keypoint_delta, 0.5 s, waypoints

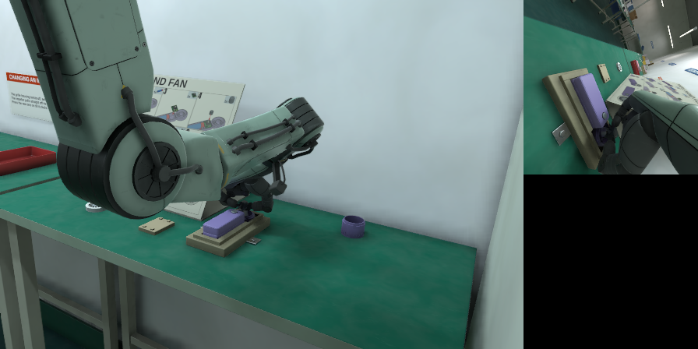R -16 330 815, 17 86 48, -94 1 33, 17, tips 21 31 127, 23 81 129, 8 53 77, -13 51 69. Camera 368, 2 30 95, 100 -5 0

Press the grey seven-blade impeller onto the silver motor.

R500516499485502503513501494t503521492i504478491m500501498r500500500
